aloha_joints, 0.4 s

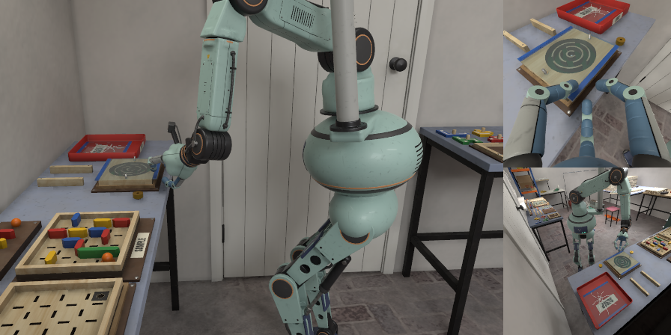R joints -63 59 106 -91 67 -74, 365 339 45, 81 -31 -50, -54 -72 -43, 32, tips 0 -24 147, 21 12 146, -21 12 147. Torso joints 268. Base. Camera -327 1221 457, 41 -85 -34, -90 -44 2
[-1.093, 1.028, 1.841, -1.590, 1.162, -1.290, 0.23, 0.000, -0.024, 0.147, 0.021, 0.012, 0.146, -0.021, 0.012, 0.147, 0.268, 0.000, 0.000, 0.000]

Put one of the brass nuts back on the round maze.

[-1.105, 0.996, 1.855, -1.570, 1.162, -1.308, 0.26, 0.000, -0.027, 0.147, 0.023, 0.014, 0.146, -0.023, 0.013, 0.146, 0.268, 0.000, 0.000, 0.000]
